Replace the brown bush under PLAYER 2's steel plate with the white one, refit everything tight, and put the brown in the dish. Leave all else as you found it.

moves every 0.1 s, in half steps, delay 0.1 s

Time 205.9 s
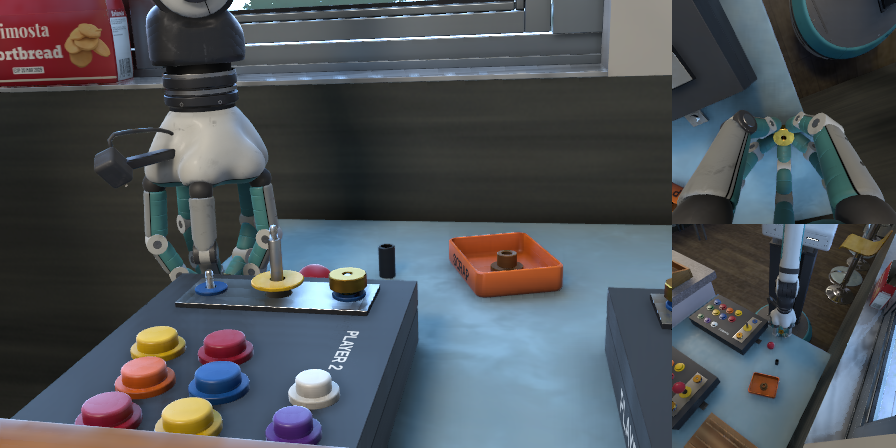C517 R472558407500600500500500600020t500481646i517494646m510514647r490514647l483494646e431403396

R499442492500490500500
R501424482500482500500
R501412466500470500500
R505418441500460500500
R508436421500452500500
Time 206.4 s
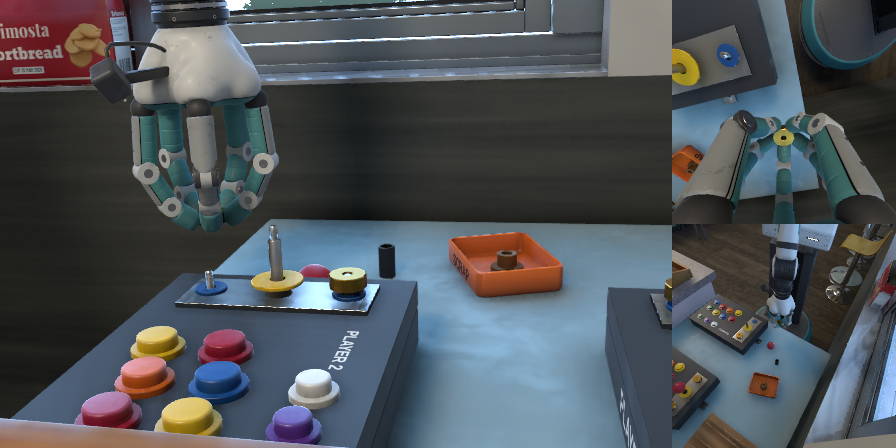C517 R473540402500600500481500598020t500481646i517494646m510514647r490514647l483494646e422392392

R511460407500448500500
R510480403500448500500
R507500417500454500500
R505514437498462500500
R501526466498476500500
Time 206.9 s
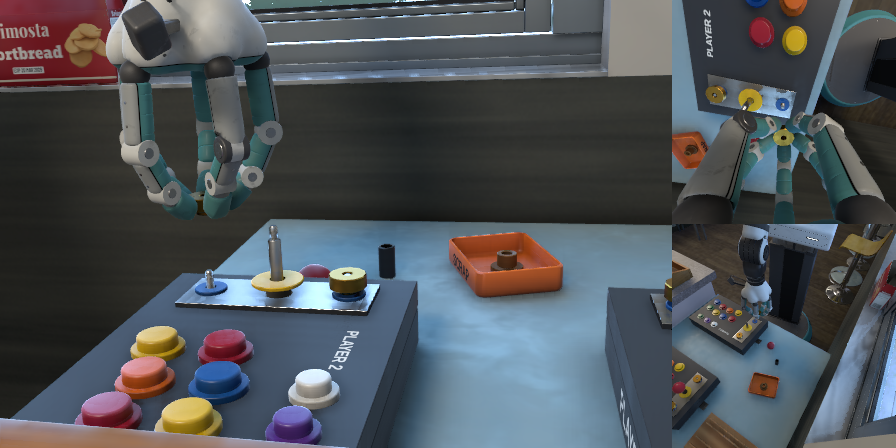C517 R475534380500600501441499581020t500481646i517494646m510514647r490514647l483494646e418386379

R499530486i488505494m494489493r507488493
R500530496500496500500
R498526498
R498514500
hold
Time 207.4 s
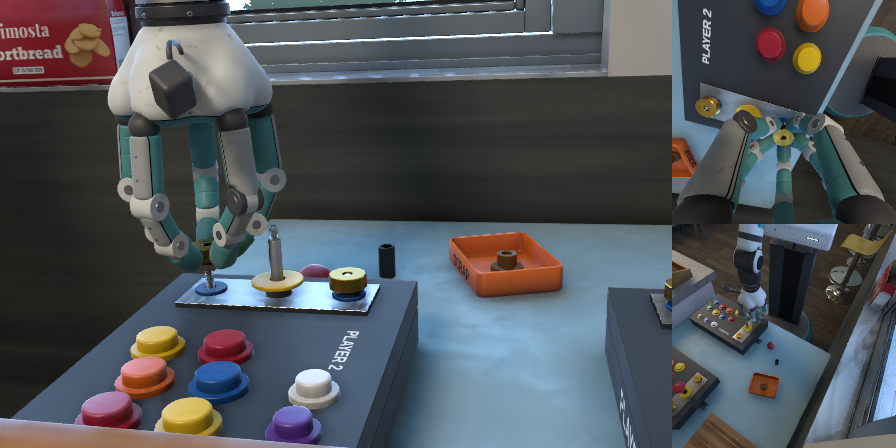C517 R476542377499600500435499576020t500481646i517494647m510514646r490514647l483494646e423391377

hold
hold
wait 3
R498504498
R496512498
R498514498
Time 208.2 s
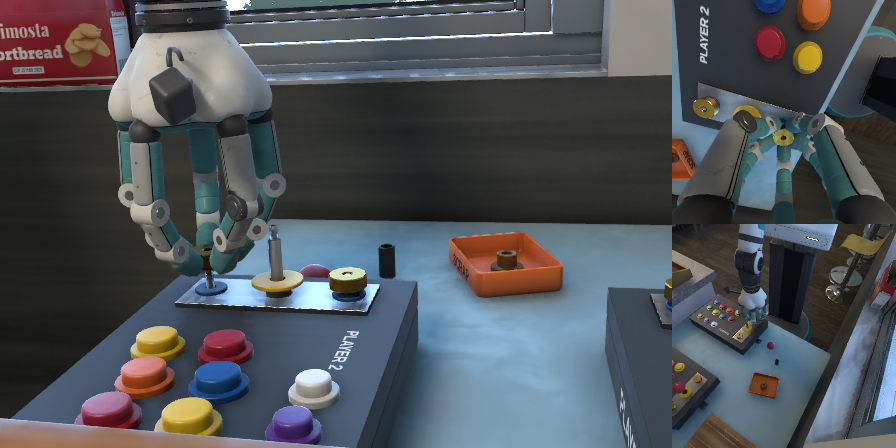C517 R476543377500600500435500576020t500481646i517494647m510514646r490514647l483494646e424392377

R498514498
hold
hold
hold
R498500500500504498500t500506497i491504495m496491496r505491495l508503496
R498500502500506498500t500502499i497501499m499497499r502497499l503501499
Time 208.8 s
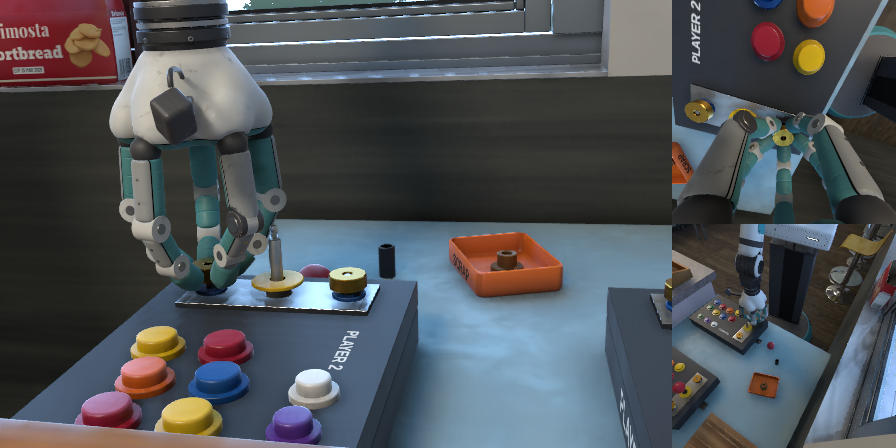C517 R475545377500600500435500576020t500481646i517494647m510514646r489514647l483494646e425393377

R498500502500506500500t500499500i501500500m500501500r499500500l499500500
R500498502500508500500r499501500
R500498504500510500500m500501500l499500500
R499496508500512500500t500500499i500501500r499501500l499500500
R499496516500512500500t500498499i502500499m501503499r498502500l497499500
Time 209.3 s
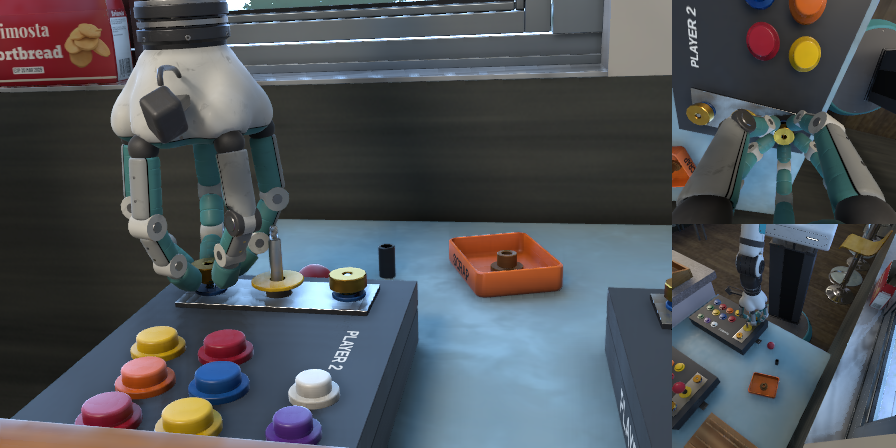C517 R476545377500600500439500580023t500479647i519493647m511515647r489515647l482494646e425393378

R502496524500512500500t500494500i507500499m504507500r495507500l493498500
R502496530500510500500t500490499i509501497m507509500r493509500l490497500
R498498530t500487499i510501497m508510501r493510500l489496501
R485498511t500487498i509502496m507509500r494509500l489496500
R471498490t500493500i506500499r496506500l493498500
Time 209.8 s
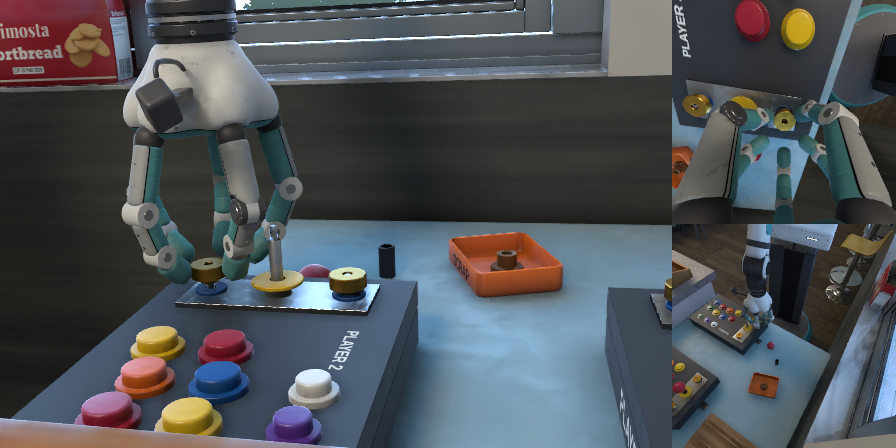C517 R476544383500600500447500585046t500466646i532489646m517524647r483524647l472491646e425393381

R461498487t500500501i501499501l496499500
R456498497
R457498513t500507500i497500501
R464500527t500509499
R492500531t500511498
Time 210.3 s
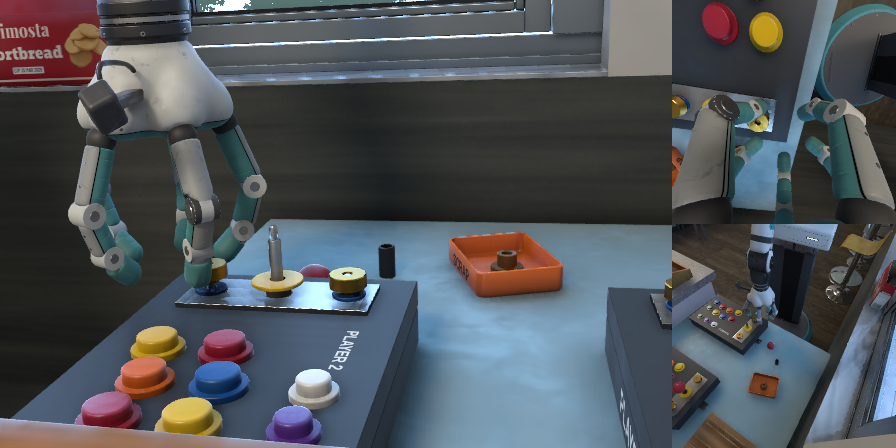C517 R467544383500600500448500585063t500455648i536489646m521530647r479529647l465489646e422390381

R524498526t500508498
R539500513t500502500
R542498499
R539498481t500494502
R530498470t500492502
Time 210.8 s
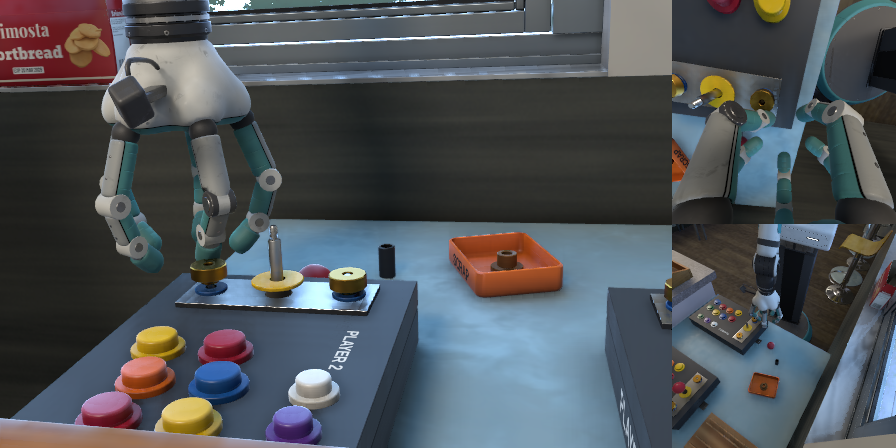C517 R471544388500600499448500585053t500470645i535489646m522530647r479530647l465489646e424392384

R503500466t500489503
R474500472t500490502
R457500483500502500500
R452500498
R457500513t500503500
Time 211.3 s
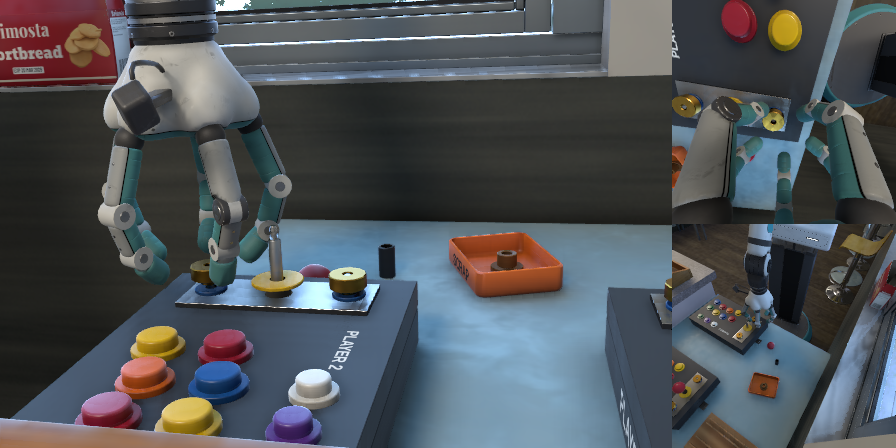C517 R472544382500600500447500585062t500456648i535489646m522530647r479530647l465489646e423391380

R466500527t500506499
R492500531t500509499
R522498526t500509498
R541498513t500507499
R546498500t500501500
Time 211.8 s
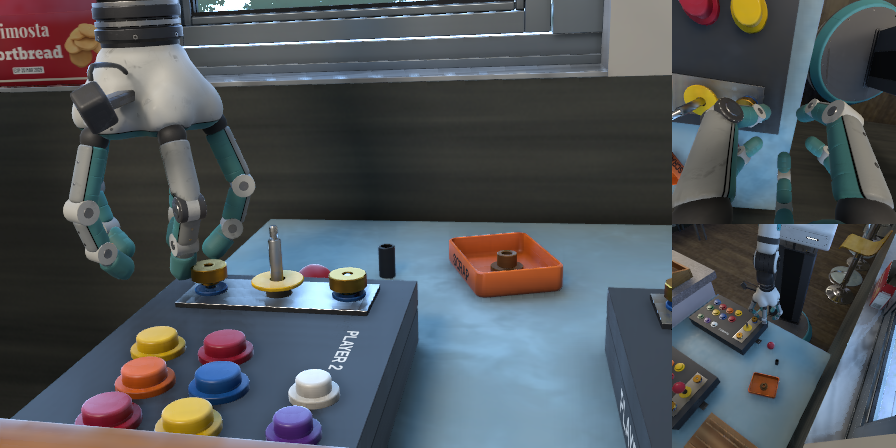C517 R467545387500600499449500586056t500465646i535489646m522530647r479530647l465489646e422391384

R541500483t500496501
R532500469t500493502
R503498466t500490503
R474498472t500490503
R457498483t500493502
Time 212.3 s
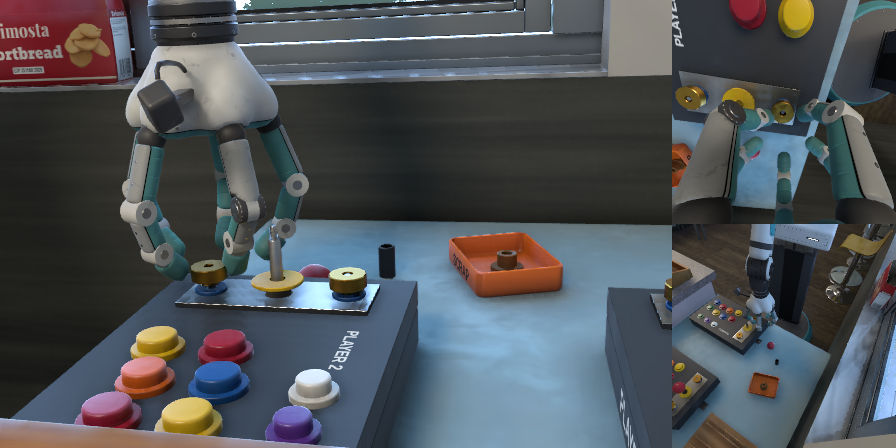C517 R476545384500600500448500585055t500466646i535489646m522530647r479530647l465489646e425393381

R452500498
R455500514
R464500527t500506499
R492500531t500509498
R522500526t500509498
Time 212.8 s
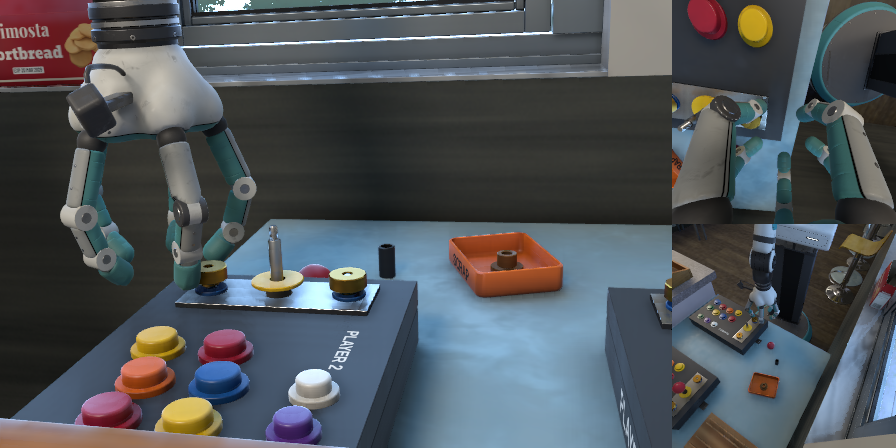C517 R466545384500600500448500586062t500455648i535489646m522530647r479530647l465489646e422390382

R541498513t500506498
R546498498
R541500481
R532500469t500493503
R503498466t500490504
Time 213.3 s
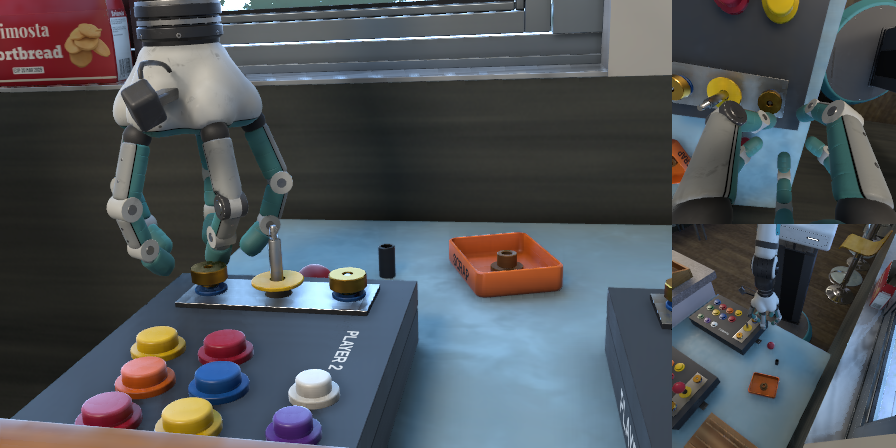C517 R474545387500600500448500585051t500472643i535489646m522530647r479530647l465489646e425393383

R474498472t500489503
R457500485t500492502
R452500498
R455500514t500503500
R464500527t500506499
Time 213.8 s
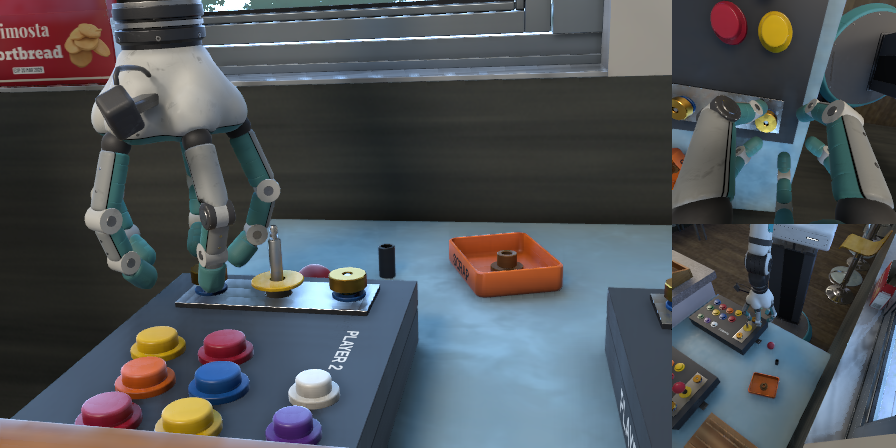C517 R470545382500600500448500585063t500455648i535489646m522530647r479530647l465489646e423391380

R492500531t500509498
R522500524t500509498
R541498513t500507498
R546498500
R541498483t500496501
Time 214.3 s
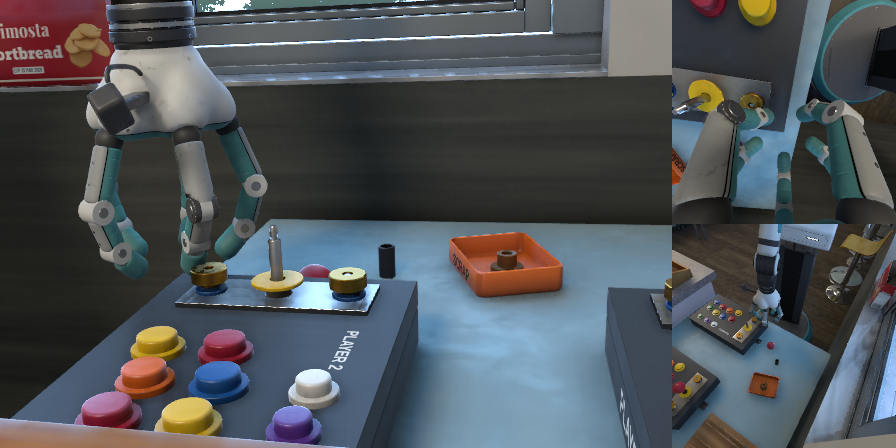C517 R469545388500600499449500586053t500469645i535489646m522530647r479530647l465489646e423392384

R534500471t500492502
R518498475t500490503
Rt500490503
Rt500497501
Rt500501500
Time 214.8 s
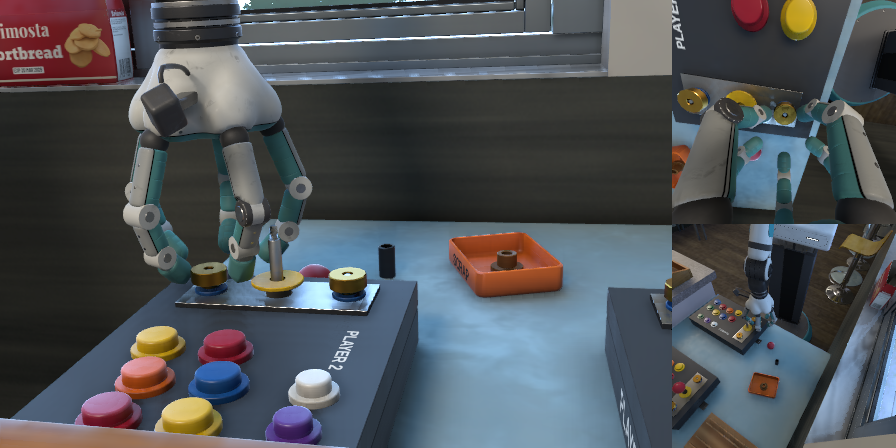C517 R476545384500600500448500585058t500462646i535489646m522530647r479530647l465489646e426394381

hold
hold
R483498489
R468498480
R459498485
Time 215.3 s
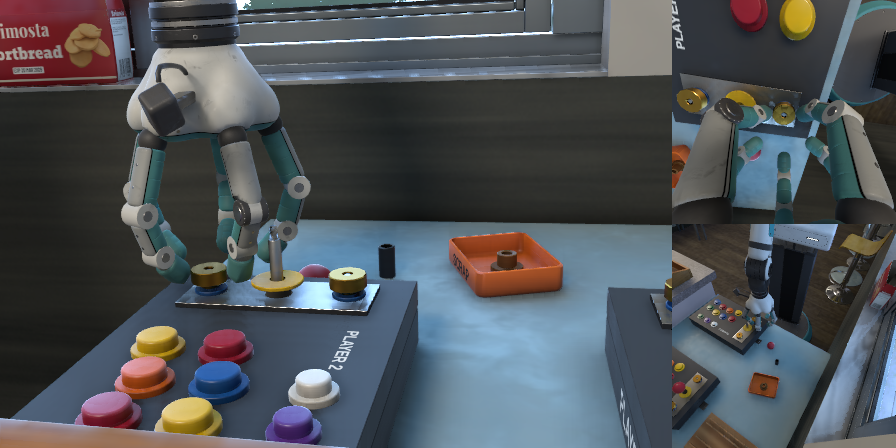C517 R475545384500600500448500585057t500463647i535489646m522530647r479530647l465489646e425393381

R452500498
R453502516t500507499
R464500529t500510498
R494500531t500511498
R522500524t500507498
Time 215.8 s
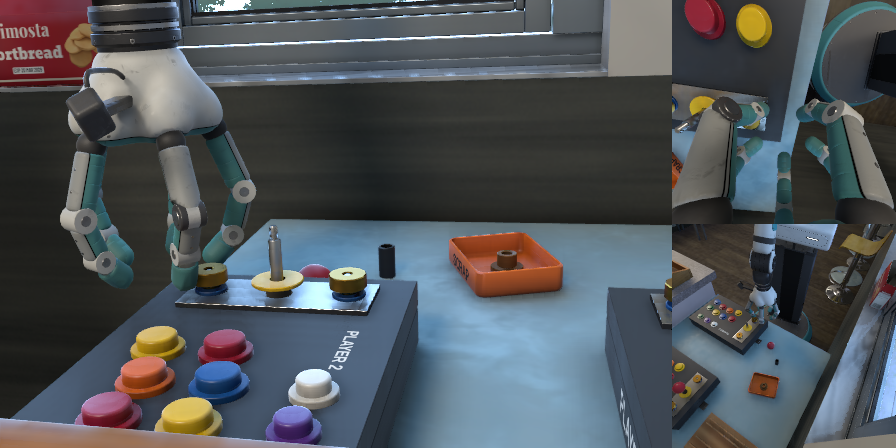C517 R466545384500600500448500586059t500461647i535489646m522530647r479530647l465489646e422390382

R537500511t500499500
R540498499
R537498481t500493502
R532500469t500491503
R516498475t500489503
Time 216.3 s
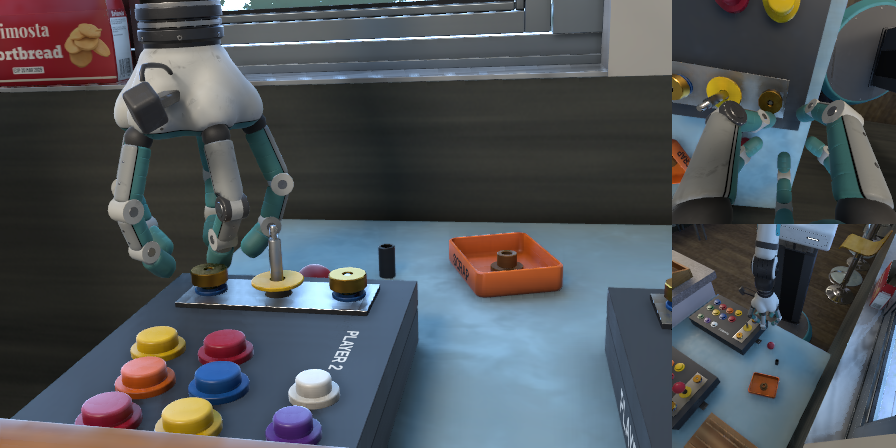C517 R474545387500600500448500585052t500471644i535489646m522530647r479530647l465489646e425393383

R505498488t500491503
Rt500498500
Rt500502499
Rt500503499
hold
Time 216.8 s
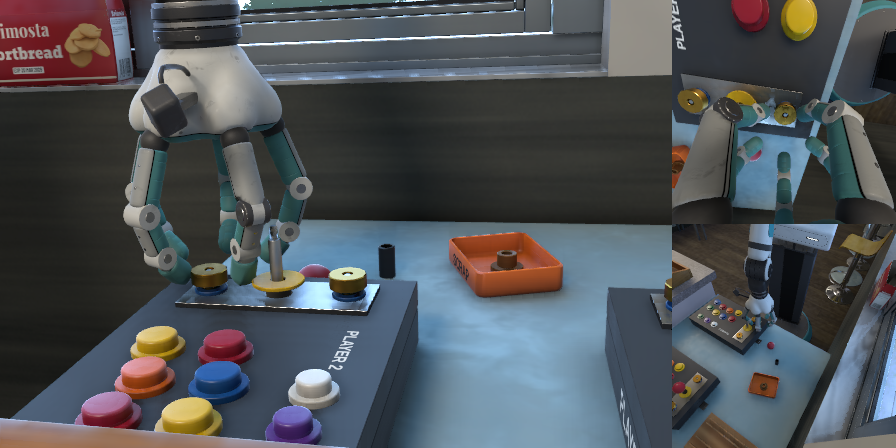C517 R477545384500600500448500585059t500461647i535489646m522530647r479530647l465489646e426394381

R487500493
R469500484
R467500483
R475500490
R488500497t500505499
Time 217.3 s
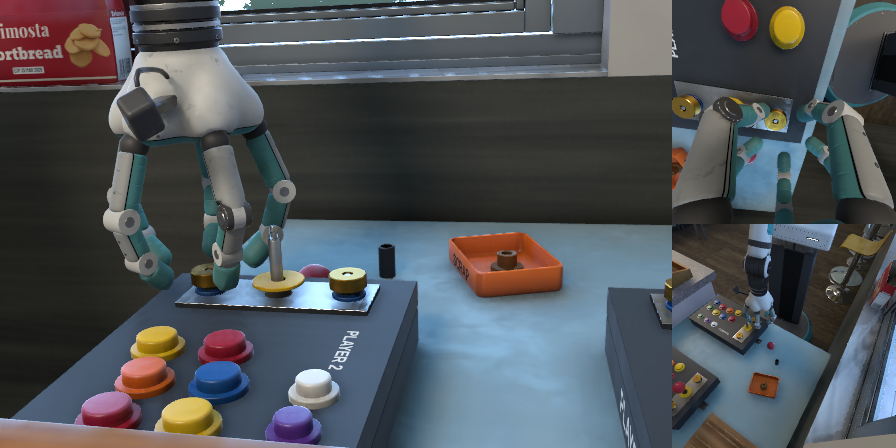C517 R474545382500600500448501585059t500460647i535489646m522530647r479530647l465489646e424393380

Rt500506499
Rt500507499
R488500501t500508498
R476500500t500509498
R472500500t500510497
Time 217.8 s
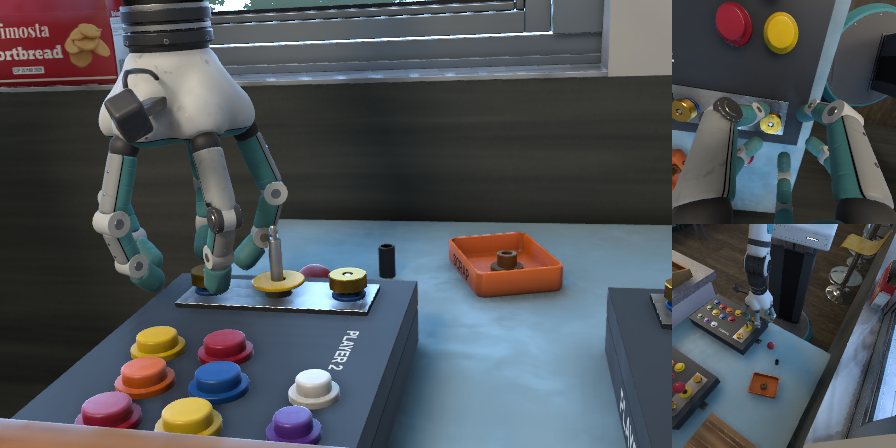C517 R472545382500600500448501585060t500459648i535489646m522530647r479530647l465489646e424392380

Rt500511497
Rt500511497
Rt500510497
Rt500511497
R498498504
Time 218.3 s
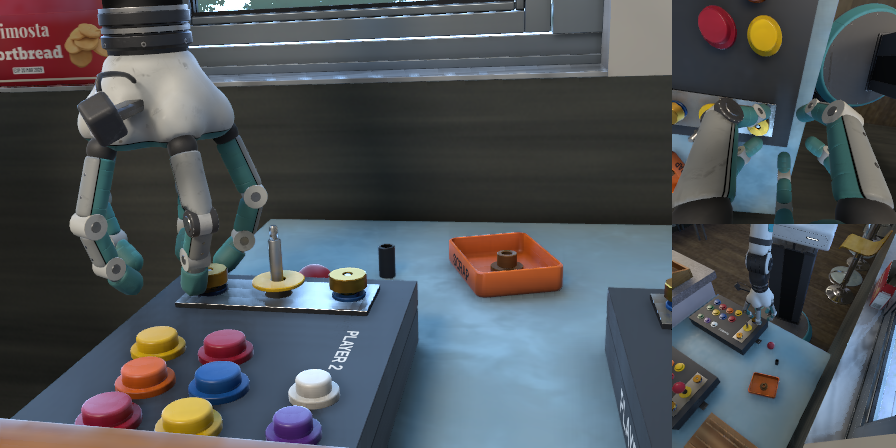C517 R468546381500600500448500586058t500461647i535489646m522530647r479530647l465489646e423391380

R494498506t500510497
R489498513
R489498515t500510497
R493498511
Rt500509497
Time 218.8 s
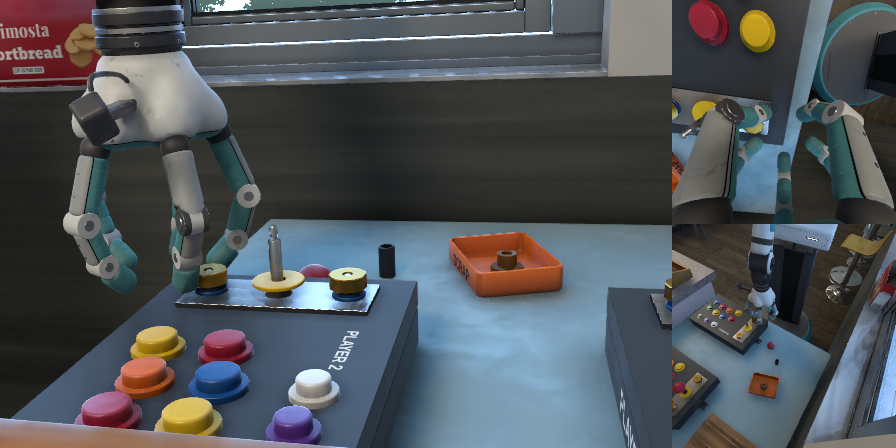C517 R467546383500600500449500586057t500463647i535489646m522530647r479530647l465489646e423391381

Rt500504498
Rt500495501
R501498508t500492502
R504498524t500492503
R508498527t500493503
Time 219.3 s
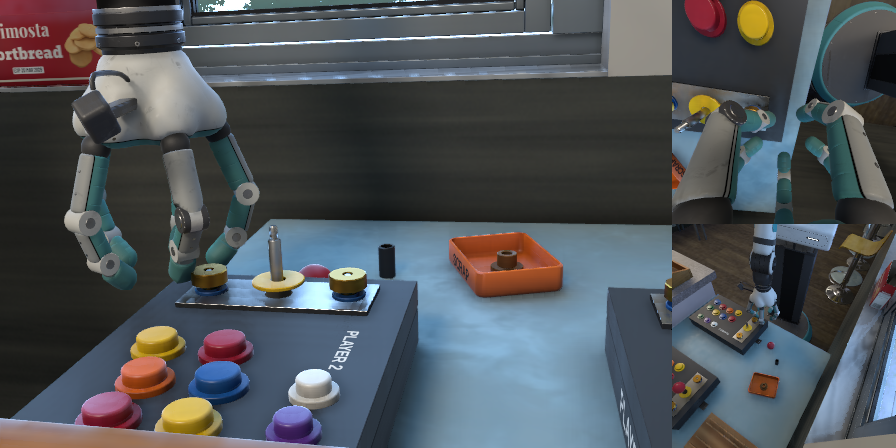C517 R467546384500600500448500585053t500469644i535489646m522530647r479530647l465489646e423391382

R509500517t500494502
R506500506t500494502
Rt500494502
hold
R510498497t500494501
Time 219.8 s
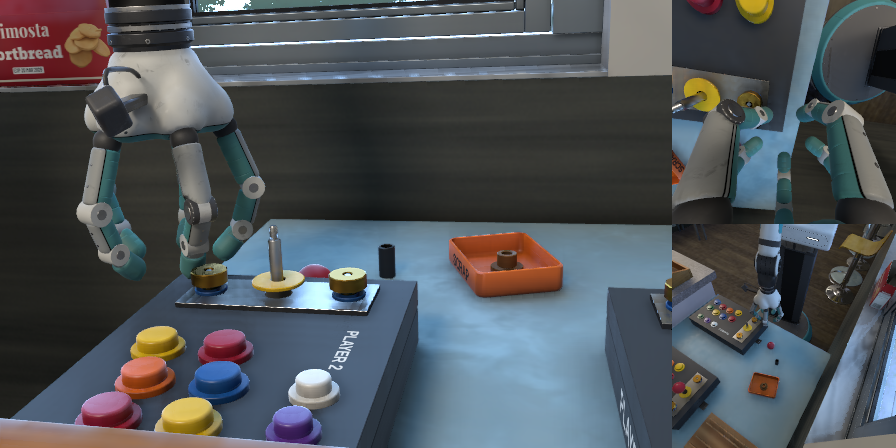C517 R467545388500600499448500586056t500465646i535489646m522530647r479530647l465489646e423391384

R524498500t500493501
R528498500
R520500498t500490503
Rt500488503
Rt500487504
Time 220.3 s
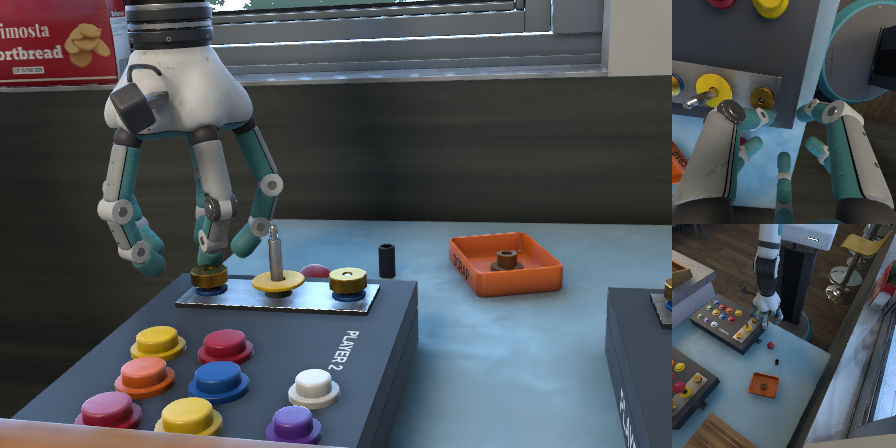C517 R471545389500600499448500586054t500468645i535489646m522530647r479530647l465489646e424392384

Rt500487503
R505498492t500486503
R513500485t500486503
R517500483t500485504
Rt500482505
Rt500480505
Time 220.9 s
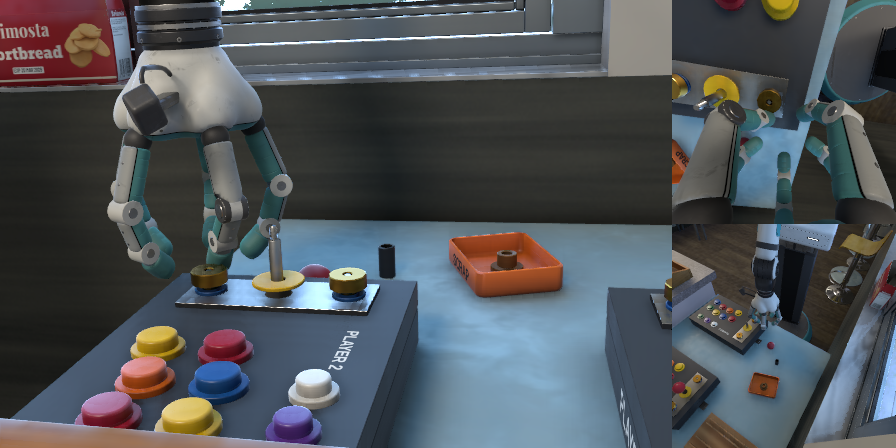C517 R473545388500600500448500585053t500470644i535489646m522530647r479530647l465489646e425393384

Rt500479505
Rt500478504
R499500488t500477504
R503500486t500477504
R503500484t500476504
Rt500475504
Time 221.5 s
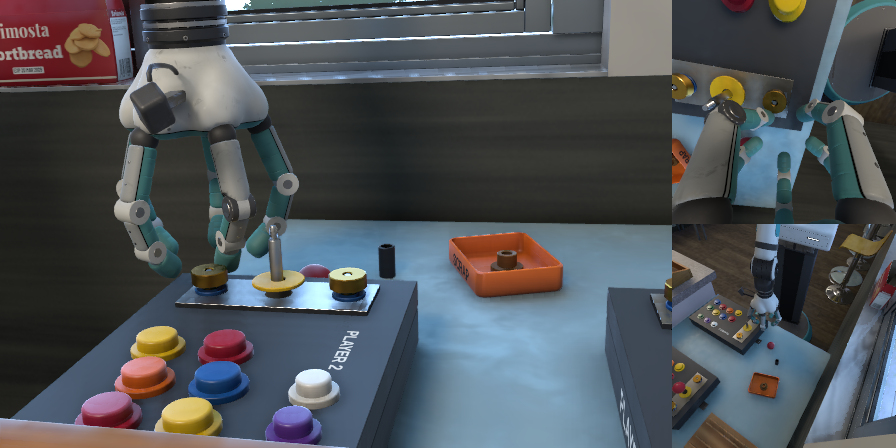C517 R474545388500600500447500585054t500468645i535489646m522530647r479530647l465489646e425393383

R497500492
Rt500511499
Rt500518498
Rt500517497
hold
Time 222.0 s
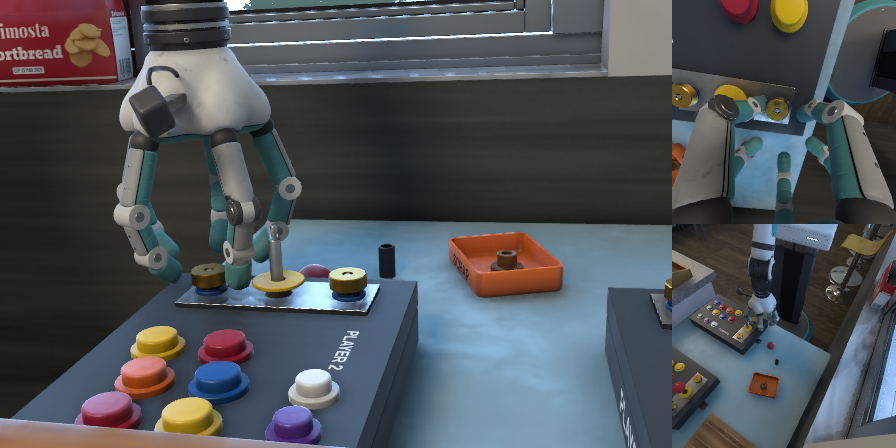C517 R474545386500600500448500585063t500454649i535489646m522530647r479530647l465489646e425393382

R496500500t500509498
Rt500508498
Rt500507498
Rt500506498
Rt500506498
R496498498
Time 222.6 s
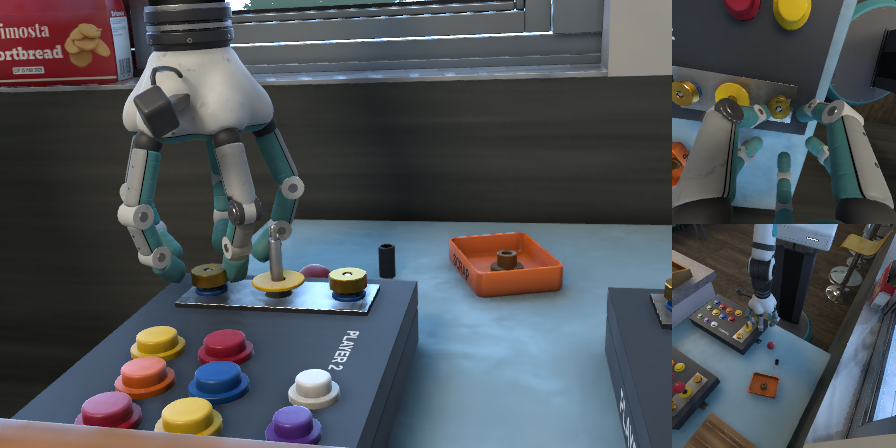C517 R475546386500600500448500585057t500463647i535489646m522530647r479530647l465489646e425394383

R504498498
R511498493500498500500
R508498475500490500500
R499500458500482500500t500498501
R492502454502480500500t500496501i500499500
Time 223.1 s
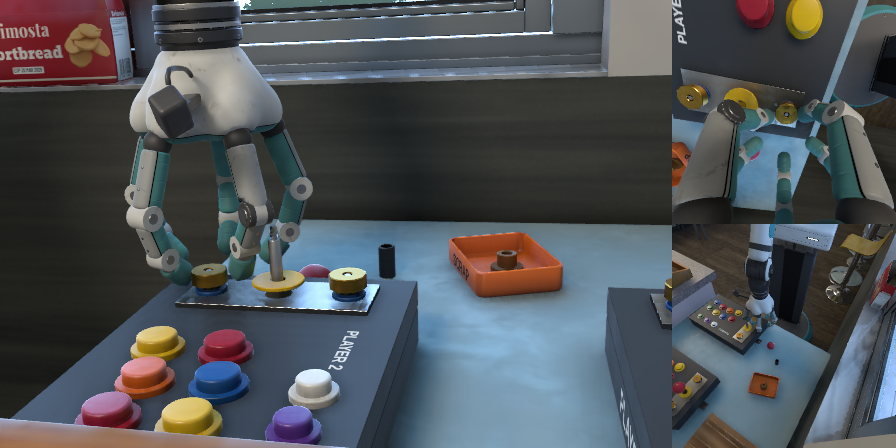C517 R476546383500600500444500583054t500468645i535490646m522530647r479530647l465489646e426394382

R493500462500482500500t500496501
R496498478
R497498492500496498500
hold
R498498500500500500500
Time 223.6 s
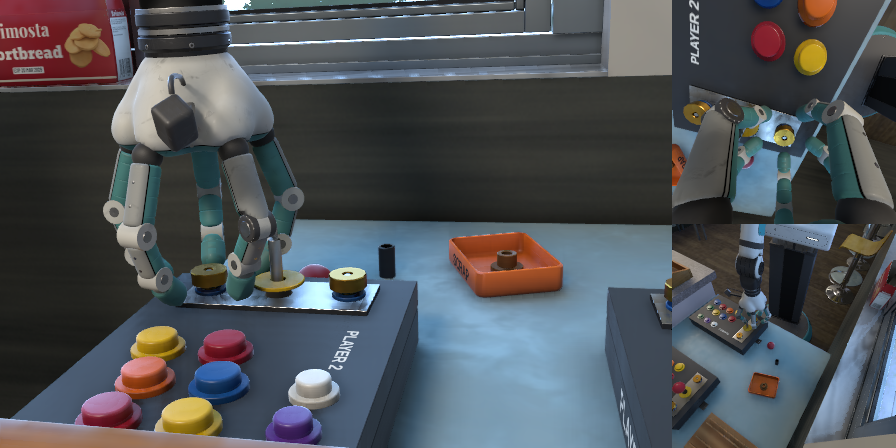C517 R476546377500600500435500576057t500464646i535489646m522530647r479530647l465489646e426394377

hold
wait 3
R498500496
hold
hold
hold
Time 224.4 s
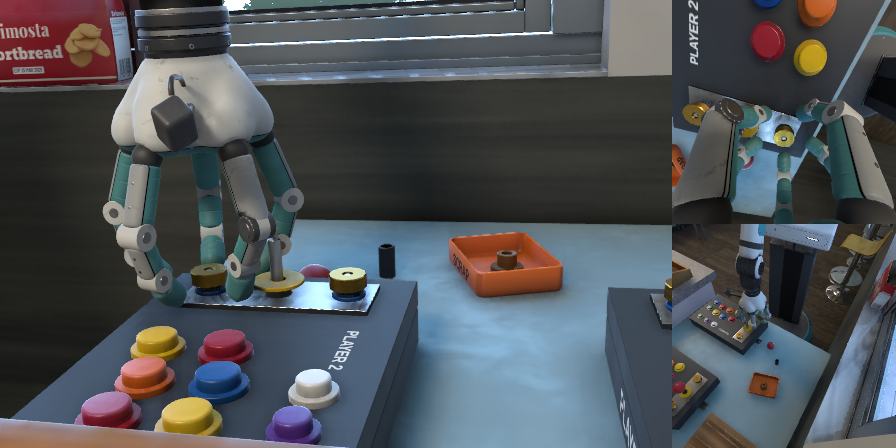C517 R476546377500600500435500576057t500463646i535489646m522530647r479530647l465489646e426394377

R498498498500498500500t500503500i497501500m498497500r502497500l503501500
R498498498500492500500t500506500i494502500m496494500r504494500l506502500
R498498498500484500500t500509500i491503500m494492500r503495500l509503500
R498498498500476500500t500504500i495501500m497496500r503495500l505501500
R498498500500470500500t500504500i495501500m497496500r503496500l505502500
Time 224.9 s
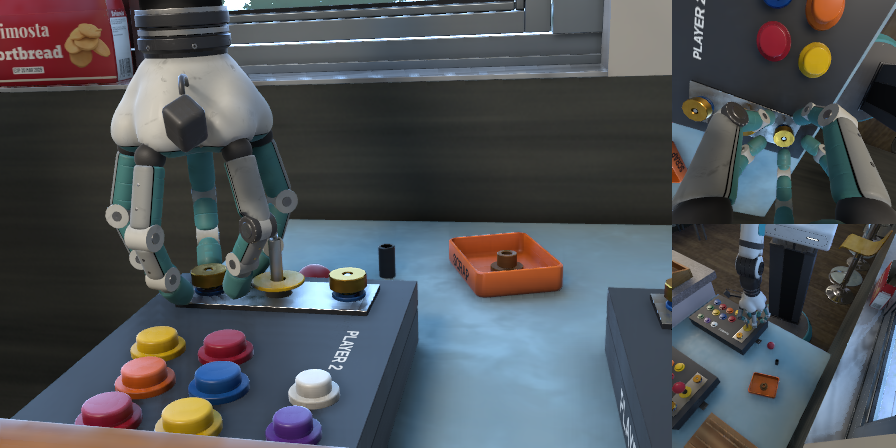C517 R476546377500600500429500570043t500471646i528491647m517524647r482525647l472491647e426394377

R500498500500468500500t500503499i495502498m497495498r504495498l505502498
R500498498500480500500t500514494i481506490m488484490r512484490l519506490
Rt500501500i499500500m499500500r501499500l501500500
Rt500504498i493502497m496494497r505494497l507502497
Rt500505498i491503496m494491495r506492495l510503495
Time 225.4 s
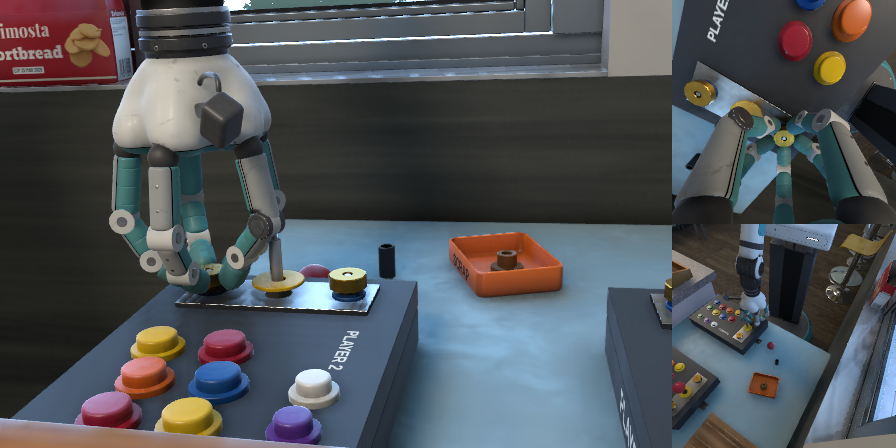C517 R476546377500600500418500557026t500478644i519494644m512517644r488516644l481493644e426394377

Rt500497503i504499503m503504503r498503503l496499503
Rt500493503i507498503m503505503r497505503l494499503
Rt500501500i496502498m496495498r503495498l505502498
Rt500515493i480507489m487482488r512483488l520507489
Rt500521489i473509483m483477482r517477482l527509483
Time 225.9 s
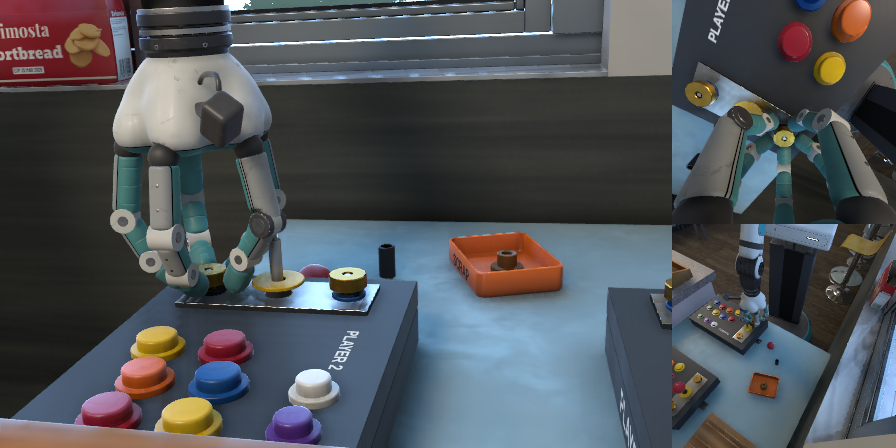C517 R476546377500600500418500557024t500479645i518494644m512516645r489515645l482494644e426394377

Rt500515491
hold
R498496498502510500500t500513492
R498496498502522500500l522509484
R498496498500534498500
R498496498500540498500
